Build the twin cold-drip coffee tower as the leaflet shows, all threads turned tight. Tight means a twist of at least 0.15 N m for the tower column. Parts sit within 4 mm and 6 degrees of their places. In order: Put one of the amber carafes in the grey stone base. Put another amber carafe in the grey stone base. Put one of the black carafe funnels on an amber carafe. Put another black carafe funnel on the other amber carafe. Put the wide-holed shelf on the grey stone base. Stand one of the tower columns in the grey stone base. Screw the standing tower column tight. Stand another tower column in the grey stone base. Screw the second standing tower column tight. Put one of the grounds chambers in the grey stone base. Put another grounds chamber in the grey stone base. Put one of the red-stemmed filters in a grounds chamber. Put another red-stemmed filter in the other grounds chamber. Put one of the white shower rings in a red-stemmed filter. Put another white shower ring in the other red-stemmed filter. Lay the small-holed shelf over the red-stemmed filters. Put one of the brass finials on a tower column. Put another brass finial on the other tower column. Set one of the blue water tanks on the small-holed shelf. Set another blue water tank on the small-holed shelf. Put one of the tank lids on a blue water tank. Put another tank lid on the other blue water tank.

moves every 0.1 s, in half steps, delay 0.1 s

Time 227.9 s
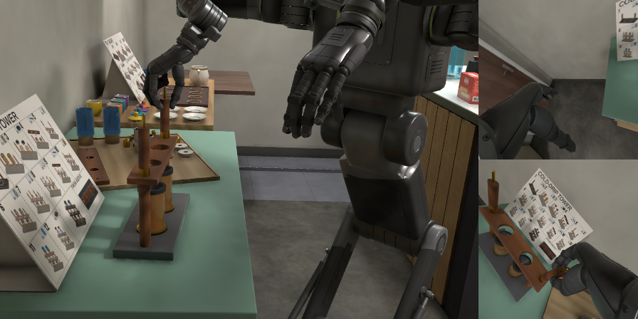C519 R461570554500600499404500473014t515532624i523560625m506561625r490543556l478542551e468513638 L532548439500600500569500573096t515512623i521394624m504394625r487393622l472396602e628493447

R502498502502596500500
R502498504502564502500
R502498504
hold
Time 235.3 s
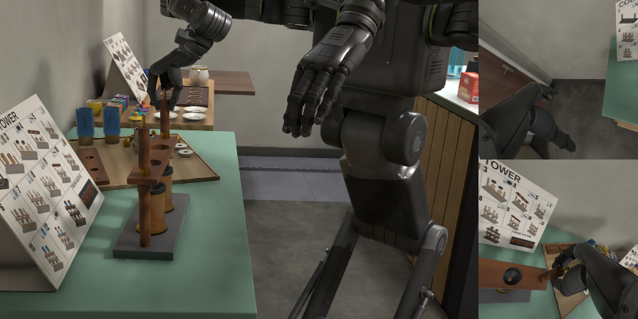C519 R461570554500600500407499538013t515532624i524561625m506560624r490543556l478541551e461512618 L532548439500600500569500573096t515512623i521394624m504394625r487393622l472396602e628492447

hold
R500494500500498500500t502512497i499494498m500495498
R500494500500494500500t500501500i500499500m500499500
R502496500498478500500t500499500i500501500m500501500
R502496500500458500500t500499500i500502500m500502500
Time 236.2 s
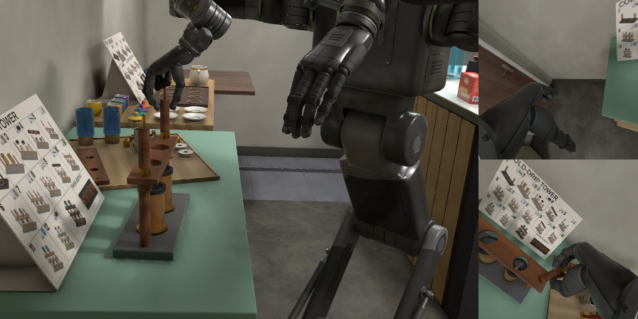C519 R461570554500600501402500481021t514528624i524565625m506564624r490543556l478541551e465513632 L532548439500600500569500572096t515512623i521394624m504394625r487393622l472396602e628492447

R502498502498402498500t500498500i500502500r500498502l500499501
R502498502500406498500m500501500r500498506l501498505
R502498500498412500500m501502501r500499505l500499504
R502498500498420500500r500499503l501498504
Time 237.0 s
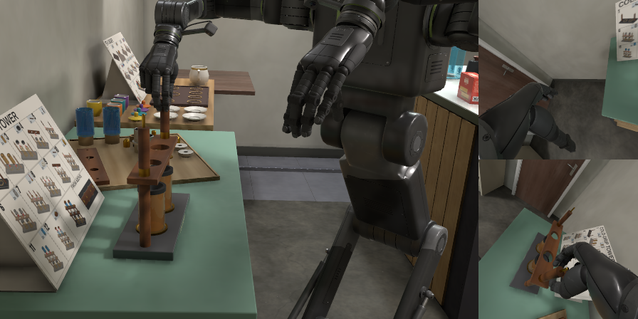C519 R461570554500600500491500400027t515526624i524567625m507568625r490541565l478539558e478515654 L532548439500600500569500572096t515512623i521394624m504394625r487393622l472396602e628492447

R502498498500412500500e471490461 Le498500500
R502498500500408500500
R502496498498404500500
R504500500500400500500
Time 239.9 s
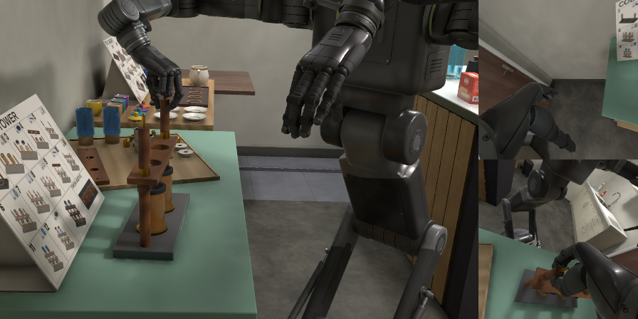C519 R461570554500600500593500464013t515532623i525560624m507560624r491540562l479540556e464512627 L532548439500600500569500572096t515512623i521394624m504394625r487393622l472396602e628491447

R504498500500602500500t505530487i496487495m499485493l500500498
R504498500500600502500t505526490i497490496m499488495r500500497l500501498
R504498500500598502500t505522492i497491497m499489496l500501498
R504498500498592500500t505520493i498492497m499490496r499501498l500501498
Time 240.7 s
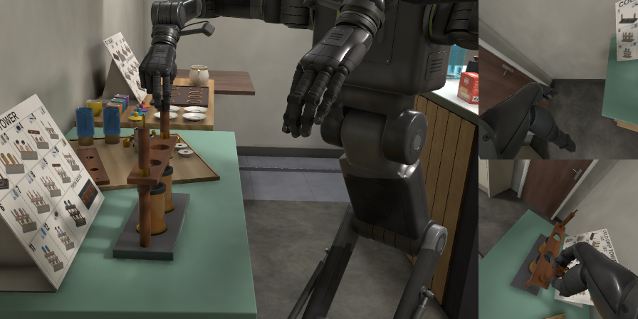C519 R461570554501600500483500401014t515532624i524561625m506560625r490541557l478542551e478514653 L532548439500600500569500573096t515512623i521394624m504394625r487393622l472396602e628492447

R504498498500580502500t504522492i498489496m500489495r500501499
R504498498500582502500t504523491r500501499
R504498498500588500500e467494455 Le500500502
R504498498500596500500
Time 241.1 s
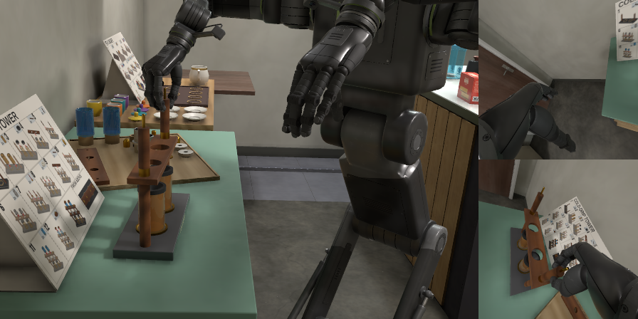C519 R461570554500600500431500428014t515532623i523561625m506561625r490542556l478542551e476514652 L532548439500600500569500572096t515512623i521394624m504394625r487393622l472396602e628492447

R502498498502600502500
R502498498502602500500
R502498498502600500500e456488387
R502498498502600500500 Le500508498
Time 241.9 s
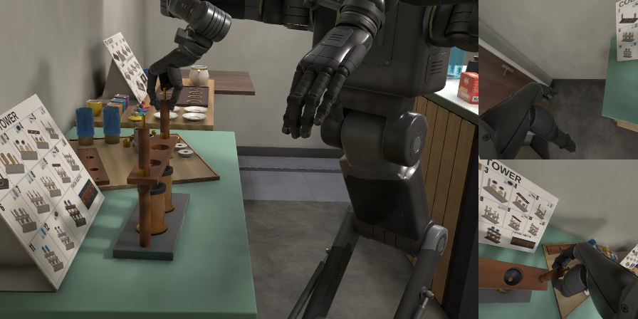C519 R461570554500600500407500538013t512532623i523560625m507561625r490543556l478542551e462512618 L532548439500600500569500572096t515512623i521394624m504394625r487393622l472396602e628493447

hold
Rt508522492
hold
hold
R502496504
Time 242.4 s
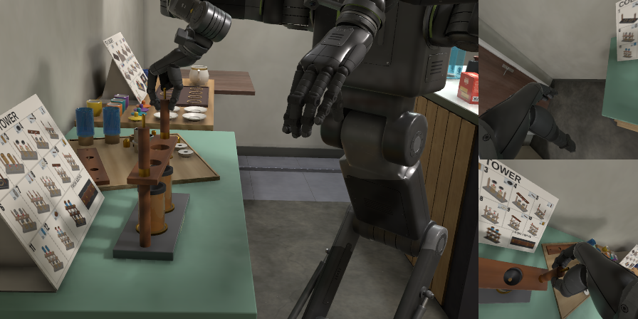C519 R461570554500600500407500537014t513532623i524560625m507561625r490543556l478542551e461512618 L532548439500600500569500573096t515512623i521394624m504394625r487393622l472396602e628492447

hold
R502498502
hold
Rt506517494i499492497m499491496
R502498502500500500500t502506499i499497499m500497499
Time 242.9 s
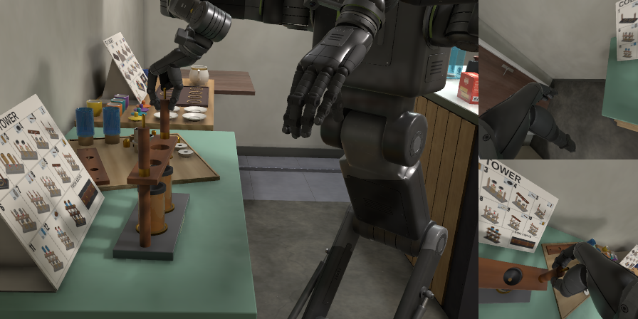C519 R461570554500600500407500537014t514532623i524560625m507561625r490543556l478542551e461512618 L532548439500600500569500572096t515512623i521394624m504394625r487393622l472396602e628492447

R502498502500494500500t500499500i500501500m500501500
R502498502500478500500t500499500i499501500m500501500
R502498502500460500500t500499500i500502500m500502500
R502498502500436500500t500498500i500502500m500502500e517496566
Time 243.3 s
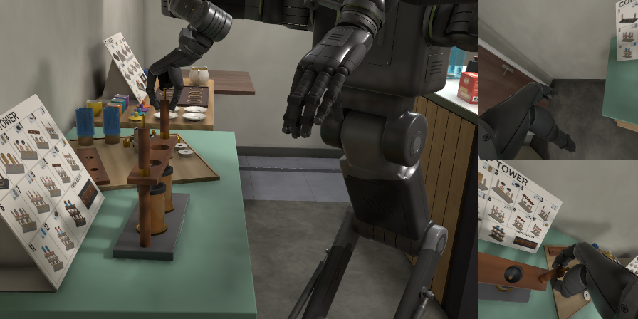C519 R461570554500600500404500526018t514530624i524562625m507563625r490543556l478542551e462512620 L532548439500600500569500572096t515512623i521394624m504394625r487393622l472396602e628492447

R502498502500416500500t500496500i500504500m500504500
R502498502500406500500i500503500
R502498502498404500500m500503500r500498502l500499501
R502496502498404500500t501499500i500501500r500498506l500498505
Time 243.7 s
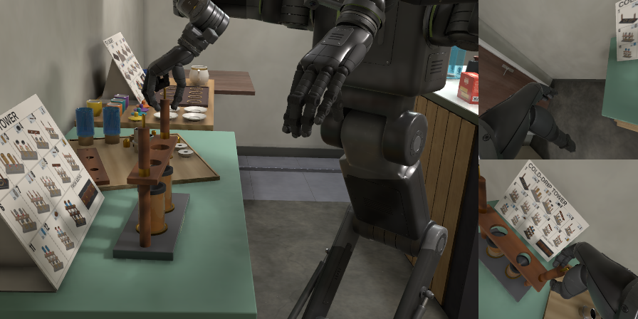C519 R461571554500600501406500465025t513526624i524566625m507567625r490542556l478542551e467512637 L532548439500600500569500572096t515512623i521394624m504394625r487393622l472396602e628492447

R502496500498412500500i500501500r500500505l500499504
R500496498498444500500i500501500r500500503l500499503
Rr500500502l500500502
Ri500501500
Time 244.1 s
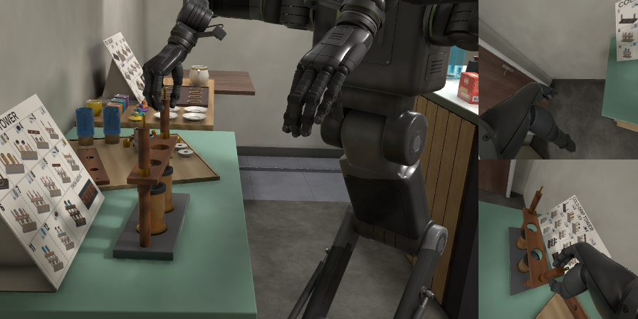C519 R461570554500600501435500424027t514526624i524567625m507568625r490541561l478540555e476514651 L532548439500600500569500572096t515512623i521394624m504394625r487393622l472396602e628492447

R502498500498500500500r500500502l501500502
Rr500500502
Rl500500502
Rt501501500i500498500m500497500r500499503l500499502
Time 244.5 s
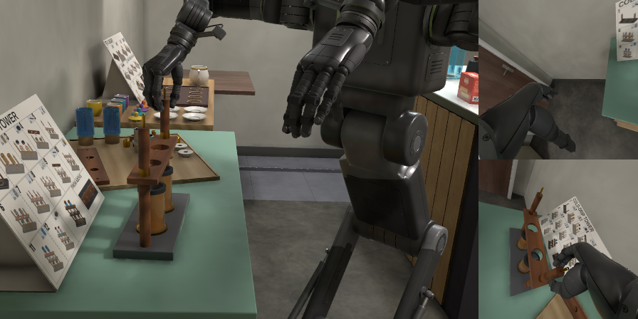C519 R461570554500600500435500424027t514526624i524568625m507568625r490541564l479540558e476514652 L532548439500600500569500572096t515512623i521394624m504394625r487393622l472396602e628492447

R500498500t501507500i500493500m500492500
Rt501510500i500490500m500490500
Rt500509501i500496500m500495500
Rt500503499i499498499m499497498
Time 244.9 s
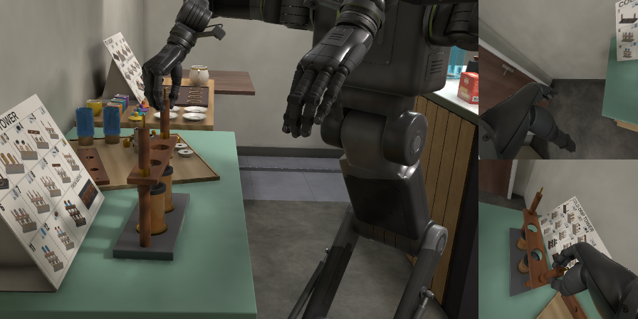C519 R461570554500600500435500424016t515531624i524562626m507562626r490540566l478539559e476514652 L532548439500600500569500572096t515512623i521394624m504394625r487393622l472396602e628492447

Rt502518493i498492497m499490495r500500498l501501498
Rt504531485i497484494m499483491r500500497
Rt504535483i497482493m499482491l501500497
Rt504535483i497481493m499480491r500500497l500500497
Rr500500497
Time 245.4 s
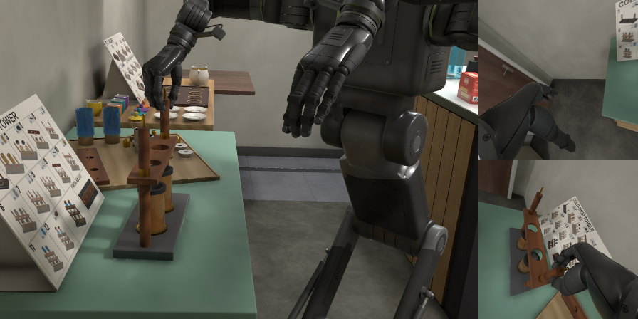C519 R461570554500600500435500424013t516533624i524561625m507561625r491540564l479540557e476514652 L532548439500600500569500572096t515512623i521394624m504394625r487393622l472396602e628492447

Rm497480490r500500497l500500498
Ri496483493r500500497l500501498
Rt503534484i496484494l500501498
Rt503533484i496485494m494481490r500501497l500501498
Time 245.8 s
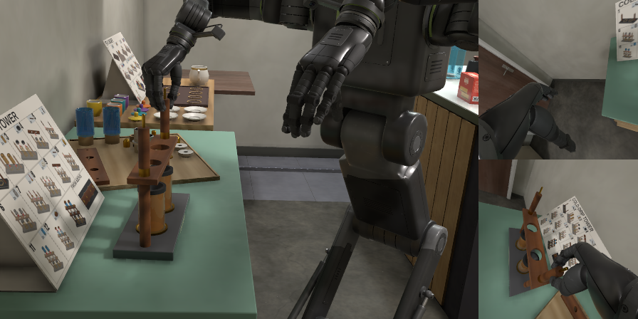C519 R461570554500600500435499424013t516532624i525560625m511561626r491540560l479540554e476514652 L532548439500600500569500572096t515512623i521394624m504394625r487393622l472396602e628492447

Rt504533485l500501498
R502498500502508500500t504532485
R502498500502516500500t505533484r499501499l500501499
R500498500500518500500i497484493
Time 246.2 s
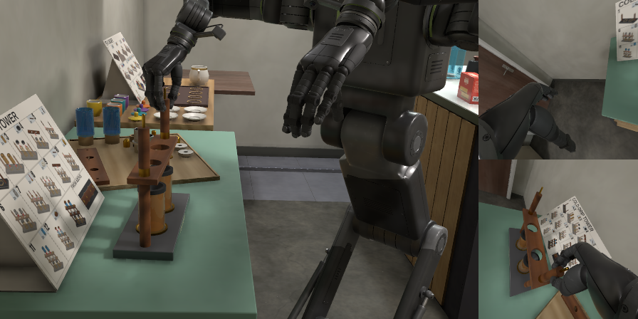C519 R461570554500600500434500425013t515533624i524560625m508561626r491540557l478541552e476514651 L532548439500600500569500572096t515512623i521394624m504394625r487393622l472396602e628492447

R500498500500518500500t506534483m498480490r499501499
R500498502500520500500
R502498500500520500500t508536482m496479489r500502499
R502498500500518500500t508536483
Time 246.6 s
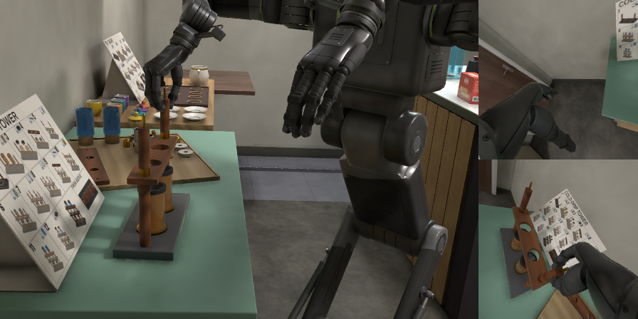C519 R461570554500600500424500435013t514532624i524559625m511561625r490541556l478542551e474514649 L532548439500600500569500573096t515512623i521394624m504394625r487393622l472396602e628492447

R502496502500518500500t509535483
R500496500500520500500t509535482i496482492m504490495
R498496498500520500500
R500496496500518500500t508533483i495479491m504492496
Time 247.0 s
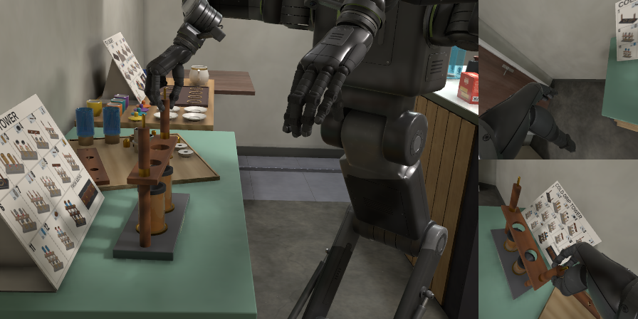C519 R461570554500600500416500446008t513535623i525562625m502553623r490543556l478542551e473514647 L532548439500600500569500572096t515512623i521394624m504394625r487393622l472396602e628492447

R502496494500516500500e486492480
R502496492500510500500
R504496492500504500500
R504496492t504533484i498476491m500492496
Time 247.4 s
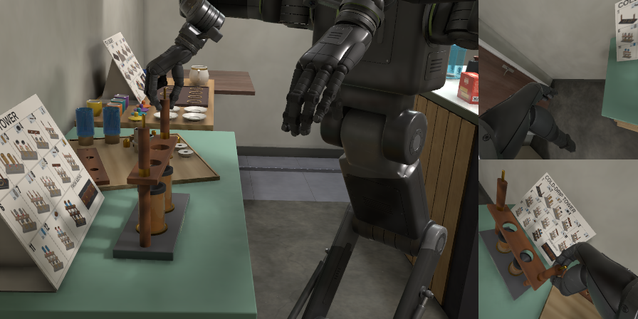C519 R461570555500600500410500456010t516534623i522564625m506554623r490543556l478542551e471513644 L532547440500600500569500572096t515512623i521394624m504394625r487393622l472396602e628492447

hold
Rt503525490i498482494m500494498
Rt501509497i498494498m500498499
Rt500499500i499501500m500501500
Ri499502500m500502500
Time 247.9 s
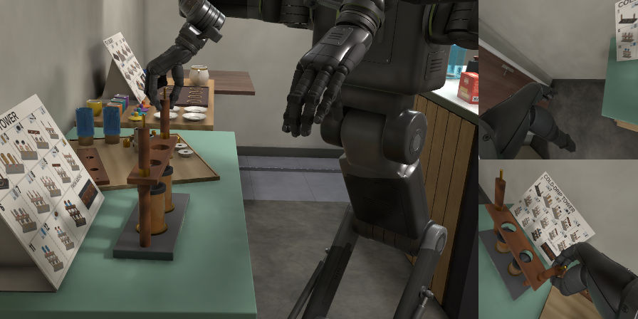C519 R461570555500600500410500457010t516533624i524563626m506554623r490543556l478542551e471513643 L532548440500600500569500572096t515512623i521394624m504394625r487393622l472396602e628492447

Rt500499500i499502500m500503500
Rt501499499i499503499m500503500
Rt501495500i499505500m500509501r500499501l500499501
Rt500492500i500506500m501512501r500499502l500500503
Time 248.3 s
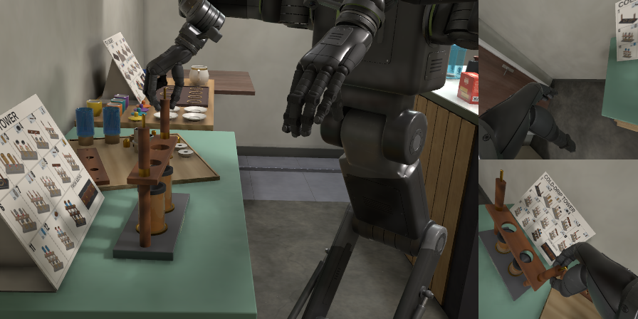C519 R461570555500600500410500457017t515530624i522566626m505558623r490543556l478542551e471513643 L532548439500600500569500573096t515512623i521394624m504394625r487393622l472396602e628492447

Ri501502500m501513501r500498506l500499504
Rt499497501i501499500m501507501r500499504
Rm500501501l501497504
Ri501499500r500498503l501498503
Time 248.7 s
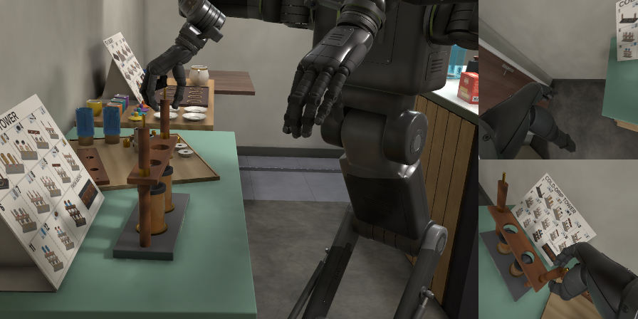C519 R461570554500600500410500456033t515523624i523570626m506571625r490541561l478541555e471513643 L532548439500600500569500573096t515512623i521394624m504394625r487393622l472396602e628492447

Rt500501500r500498503l501499503
Rm500499500r500499503
Rl500500502
Rr500501501l500500501
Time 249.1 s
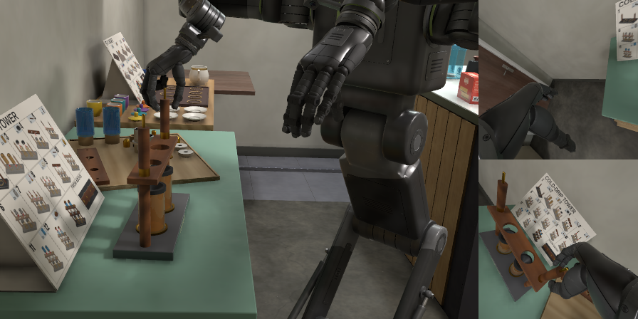C519 R461570554500600500410500456030t515524624i524569626m506569625r490539565l479539559e471513643 L532548439500600500569500572096t515512623i521394624m504394625r487393622l472396602e628492447

Rr500501501
Rr500501501
hold
Ri500499500
R502498500500498500500t500505499i499497499m500498499
R502498500500494500500t500502500i500499500m500499500
R502498502500478500500t500505499i500497499m500498499
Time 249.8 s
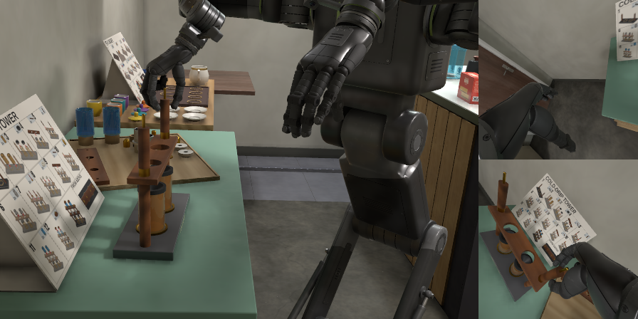C519 R461570554500600500411500455027t515526624i523567625m506568625r490540566l478539560e471513643 L532548439500600500569500572096t515512623i521394624m504394625r487393622l472396602e628492447

R502498502500460500500t500499500i500501500m500500501
R502498502500438500500
R502498502500422500500
R502498502500420500500
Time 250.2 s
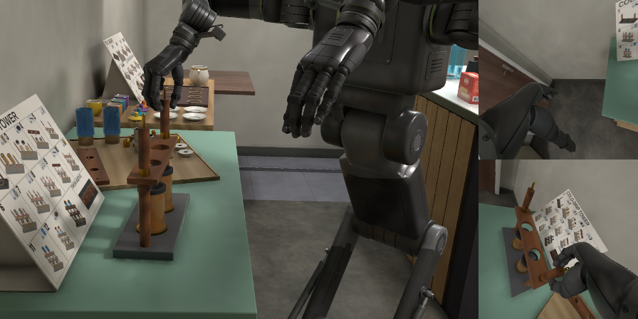C519 R461570554500600501432501427026t515527624i523568625m506568626r490540566l478539560e475514650 L532548439500600500569500572096t515512623i521394624m504394625r487393622l472396602e628492447

R502496500498422500500
R500496498496446500500
hold
R502498500500496500500
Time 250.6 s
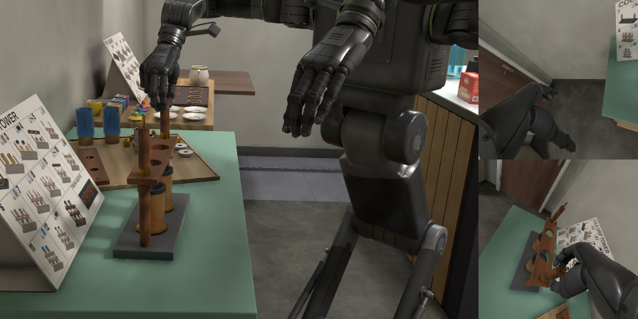C519 R461570554500600499472499404027t515526624i523568625m506568626r490540566l478539560e478514654 L532548439500600500569500572096t515512623i521394624m504394625r487393622l472396602e628492447

hold
Rm500497499
Rt500506500i500494500m500492499
R504498500t500510501i500489501m500494500
Rt500509500i500490500m500495500
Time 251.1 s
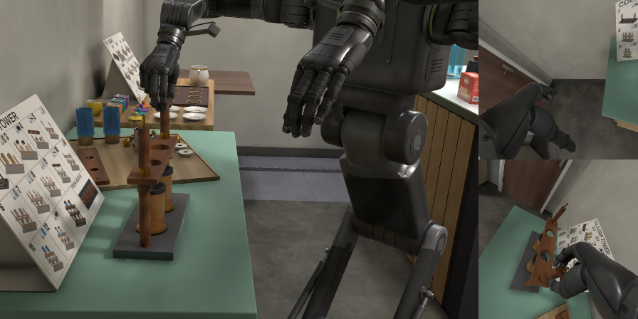C519 R461570554500600500472500404024t515527624i523567625m506565625r490540566l478539560e478514655 L532548439500600500569500572096t515512623i521394624m504394625r487393622l472396602e628492447

Rt500499500i500497500m500501500
Rt501511496i499495497m500493497r500500499l500500499
Rt503525490i498488495m499487494r500500497l501500497
Rt503530487i497485494m499484493
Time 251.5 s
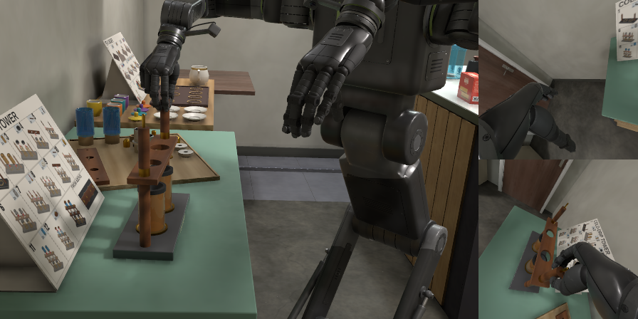C519 R461570554500600500472500404015t515532624i524561625m506562625r490540565l478539559e478514655 L532548439500600500569500572096t515512623i521394624m504394625r487393622l472396602e628492447

Rt503526489i498487495m500487494r500500497l501501497
R502498500500506500500m500486494r500500497l501501497
R502498500500514500500
R504498500500518500500i497487495r500500497l500500498
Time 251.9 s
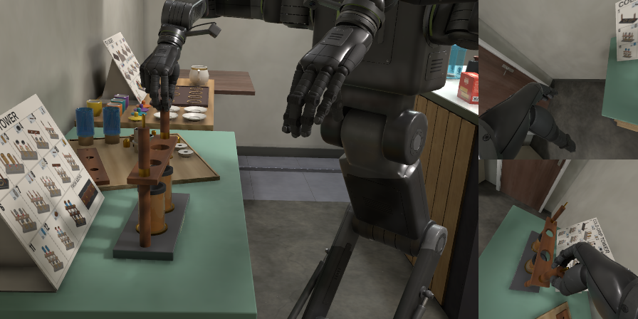C519 R461570554500600500469500405013t516533624i525560625m506562625r490540561l479540555e478514655 L532548439500600500569500572096t515512623i521394624m504394625r487393622l472396602e628492447

R502498500500518500500
R502498500502518500500t504527489m499485493r500501497l500500498
R502498500502520500500t505530487i497485494m499483492l500501498
R502498500500520500500t506533484i496484493m499481491
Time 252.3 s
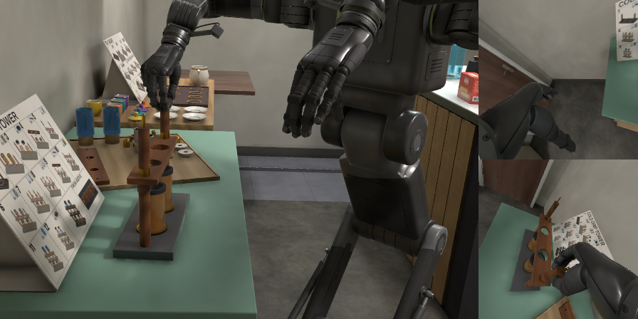C519 R462570554500600500456500410012t513533624i524559625m506562625r490541558l479540553e478514654 L532548439500600500569500572096t515512623i521394624m504394625r487393622l472396602e628492447

R502498500500518500500t508536482i496483493m499480490r499501499l500501499
R500498502500518500500l500501499
R500498502500520500500
R500498500500520500500i496482492m504483491r500501499
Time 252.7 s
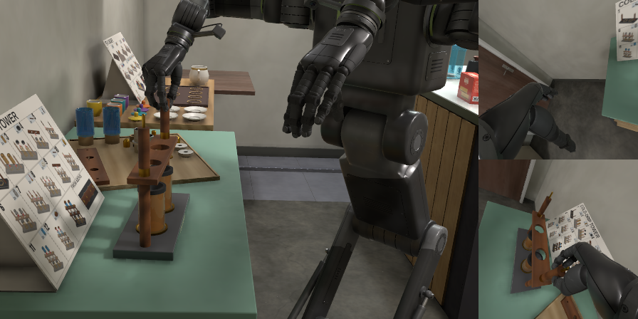C519 R462570554500600500444500417009t512535623i524559625m501559624r490542557l478541551e478514653 L532548439500600500569500572096t515512623i521394624m504394625r487393622l472396602e628492447

R500498498500518500500
R500496498500512500500
Rt509533483i495478490
hold
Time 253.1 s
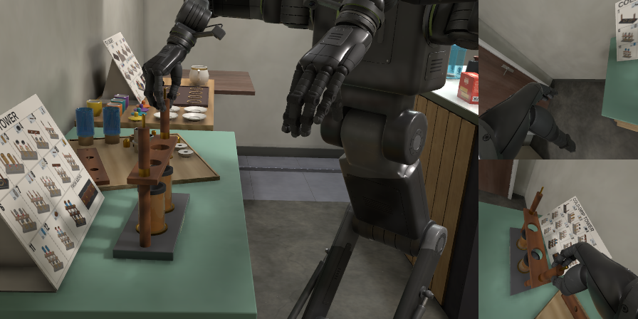C519 R461570555500600500435500424011t514535623i525562625m505560625r490542556l478542551e477514652 L532548439500600500569500572096t515512623i521394624m504394625r487393622l472396602e628492447

Rt508533484i495478491m500484492
R506496496500500500500
R506496496500504500500t508532484i493479491m500485492
R506496496500508500500t508531485m502488493
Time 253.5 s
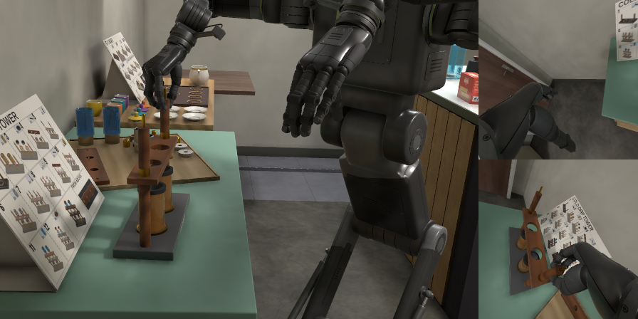C519 R461570555500600500435500424009t514535623i528560625m504557624r490542556l478542551e477514652 L532548439500600500569500572096t515512623i521394624m504394625r487393622l472396602e628492447

R504496496500512500500t508530486i493480491m502489494
R506498496500514500500
R506498494500514500500i495479491
R506496494500512500500t508531485i497477490
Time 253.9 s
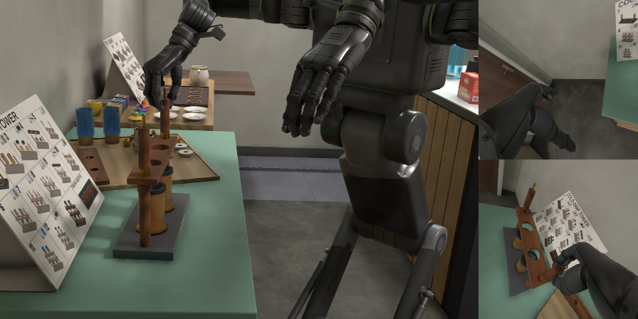C519 R461570555499600500428500431011t514534623i523563626m505558624r490542556l478542551e476514651 L532548439500600500569500572096t515512623i521394624m504394625r487393622l472396602e628492447

R506496496500512500500t509533484m500488494
R508496494500512500500
R508496494500508498500
Rt509532485i494477490
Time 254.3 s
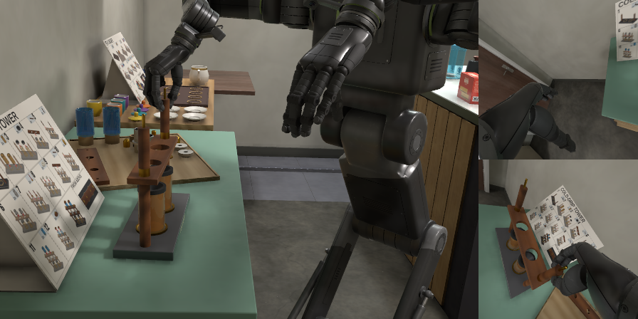C519 R461570555499600500421499438011t513534623i526562625m506559624r490542556l478542551e474514649 L532548439500600500569500572096t515512623i521394624m504394625r487393622l472396602e628492447

hold
Rt510531485m499488494
Rt509526489i492480491m499490495
Rt504512496i495493497m500496498
Rt500499500i500501500m501500500
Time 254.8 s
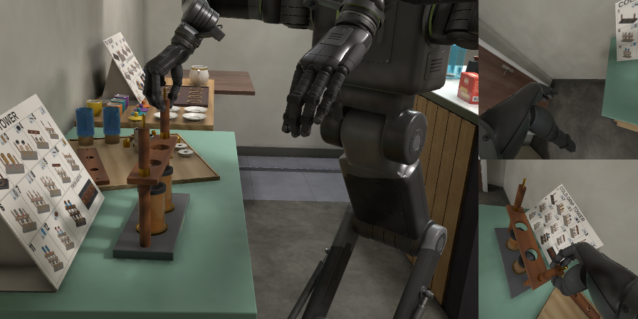C519 R461570555500600500421500439010t513534623i528560625m506558624r490542556l478542551e474514648 L532548439500600500569500572096t515512623i521394624m504394625r487393622l472396602e628492447

Ri501502500m501501500
Rt501499500i501502500m500502500
R506498496500500500500t501499500i500502500m500502500
Rt502496500i500504500m500504500
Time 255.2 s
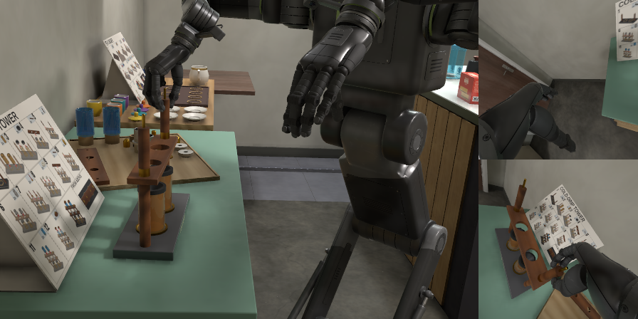C519 R461570554500600500421500439016t512531624i529562625m506561625r490542556l478542551e474514648 L532548439500600500569500573096t515512623i521394624m504394625r487393622l472396602e628492447

Rt503492500i498507500m500509500r500498503l501498503
Rm500509500r500498506l500498505
Rt501496500i497503500m500505500l500499504
Rt500500501i497501500m500500501l500500502
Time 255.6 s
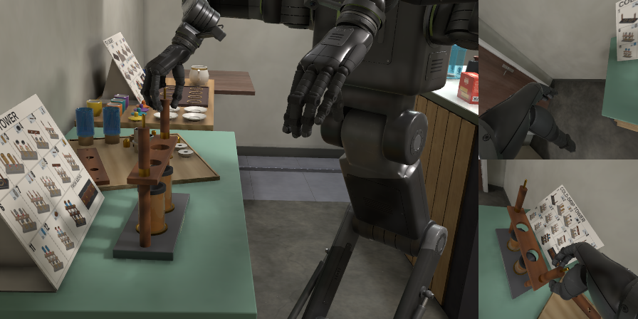C519 R461570554500600500421500439031t515524624i527569625m506571625r490540560l478540555e474514648 L532548439500600500569500573096t515512623i521394624m504394625r487393622l472396602e628492447

Rm500498500r500500502l500500502
Rr500500502
Rr500500502
Rr500500502l501500502
Rr500500502
Rr500500502
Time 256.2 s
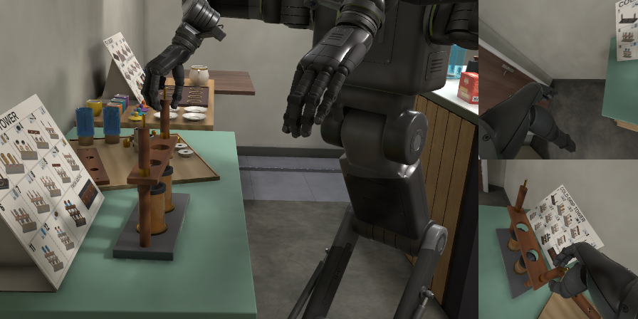C519 R461570554500600500421500439030t515524625i524570625m506569625r490540565l479539558e474514648 L532548439500600500569500572096t515512623i521394624m504394625r487393622l472396602e628492447

Rl500500501
hold
Rt500501499i499499500m500499500
R502498500500498500500i499498500
R502498502500494500500t500501500
R502498502500482500500i500499500
R502498500500464500500
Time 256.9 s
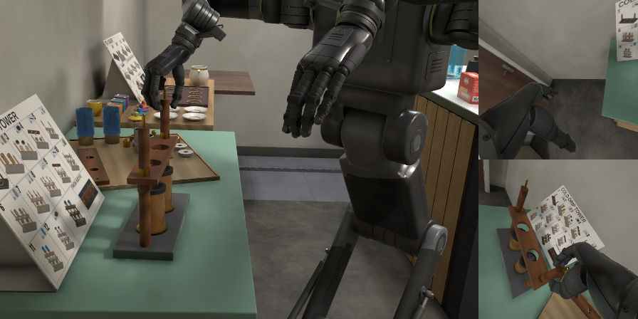C519 R461570554500600500422500437028t515525624i523568625m506568625r490540566l478539559e474514648 L532548439500600500569500572096t515512623i521394624m504394625r487393622l472396602e628492447

R502498500500444500500
R500498502500428500500
R500498502498422500500
R500498500498422500500
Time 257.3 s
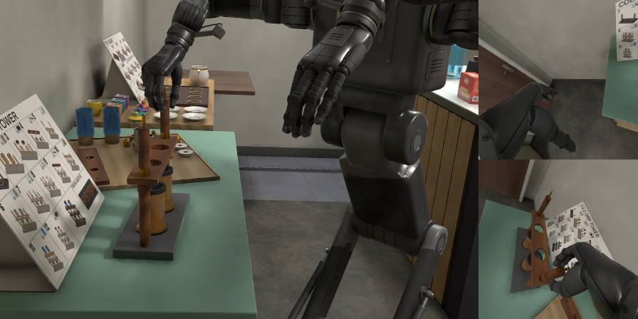C519 R462570554500600501452501412027t515526625i523568625m506568625r490540566l478539559e478514654 L532548439500600500569500572096t515512623i521394624m504394625r487393622l472396602e628492447

R500496500498438500500
R500496498498468500500
hold
hold
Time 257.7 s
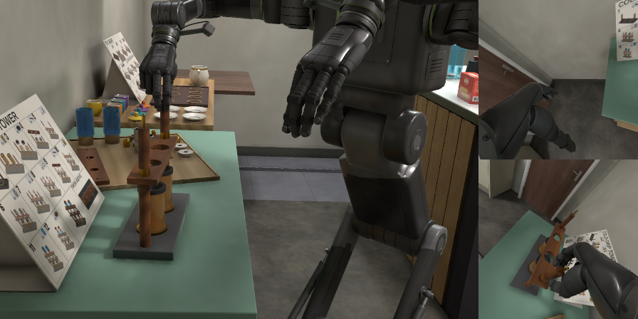C519 R461570554500600500492500400027t515526625i523568625m506568625r490540566l478539559e478514654 L532548439500600500569500572096t515512623i521394624m504394625r487393622l472396602e628492447

hold
R506498500t500506500i500496500m500495500
Rt500511500i500490500m500490500
R504498500t500505499i500498500m500498500
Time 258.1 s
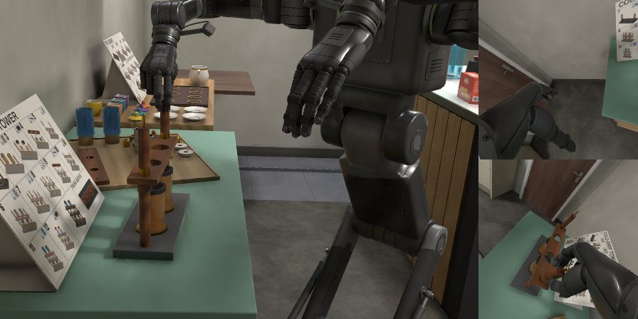C519 R462570554500600500492500400022t515529625i524565625m506565625r490540566l478539559e478514654 L532548439500600500569500572096t515512623i521394624m504394625r487393622l472396602e628492447

Rt502516495i499494498m500493497r500500498l501500498
Rt503529487i498489495m499487493r500500497
Rt505536482i498484493m499482491r500500497l501500497
Rt503528488i498489496m499486494r500500497
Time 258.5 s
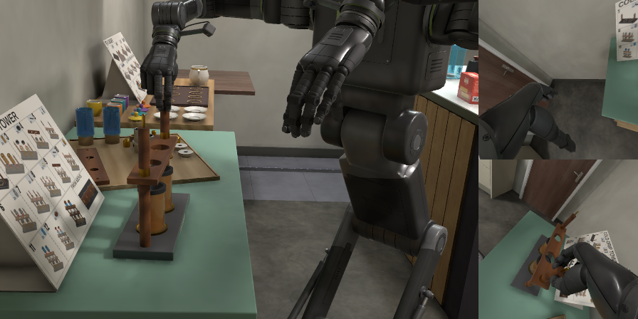C519 R462570554500600500492500400013t515534624i523560624m506563625r490540564l479540558e478514654 L532548439500600500569500572096t515512623i521394624m504394625r487393622l472396602e628492447

Rt503526488r500500497l500500498
R502498498500508500500t503530486i498488496m499484493r500500497l500500498
R502498498500514500500t503526488i499489496m500486493r500500497l500500498
R502496498502518500500t503530486i498488495m500484492l500501498
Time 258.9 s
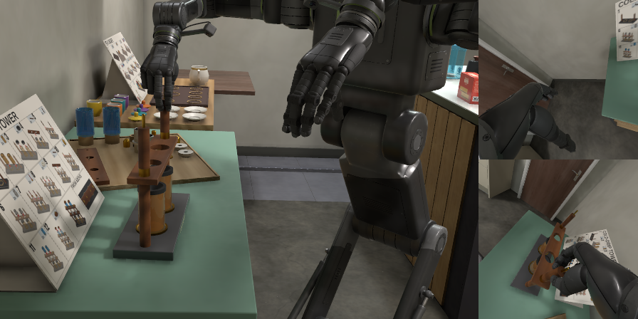C519 R462570554500600500489500401012t515534623i523560624m506564625r490540560l479540555e478514654 L532548439500600500569500572096t515512623i521394624m504394625r487393622l472396602e628492447

R502498498502520500500t504529487i498489496m499484493r500501497l500501498
R502498498500520500500t503525489i498491497m499486494l500501498
R500496500500518502500i498492497l500501498
R500498500500518502500t505528487i498491496m499484492r500501499
